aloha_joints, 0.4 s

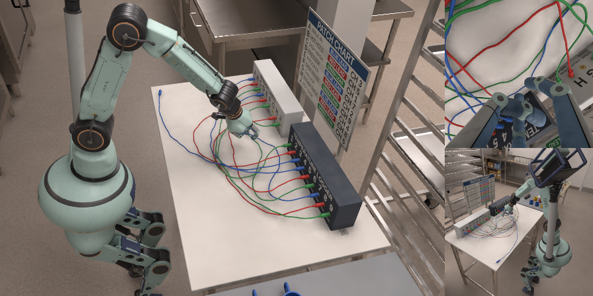R joints 10 10 118 37 25 -64, 481 -28 89, 40 16 -90, 83 35 43, 29, tips 0 28 103, 17 9 146, -17 10 147. Torso joints 222. Base. Camera 131 -1050 1037, 18 71 -68, 97 -24 0
[0.173, 0.171, 2.061, 0.650, 0.431, -1.119, 0.20, 0.000, 0.028, 0.103, 0.017, 0.009, 0.146, -0.017, 0.010, 0.147, 0.222, 0.000, 0.000, 0.000]

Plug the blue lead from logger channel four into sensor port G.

[0.002, 0.071, 2.225, 0.695, 0.375, -1.194, 0.20, 0.000, 0.028, 0.103, 0.017, 0.009, 0.146, -0.017, 0.010, 0.147, 0.222, 0.000, 0.000, 0.000]
